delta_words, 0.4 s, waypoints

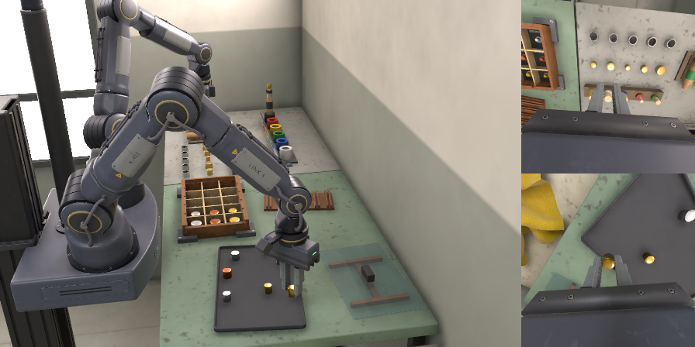R 47 768 1040, 0 100 0, -79 0 61, 21. L -210 654 1819, 0 100 0, -13 0 99, 14. Base. Camera 840, -1 43 90, 100 3 0

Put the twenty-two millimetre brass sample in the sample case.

R left 45 up 20 away 136 tipaway 0 close 21 L right 0 tipaway 0 B500500500
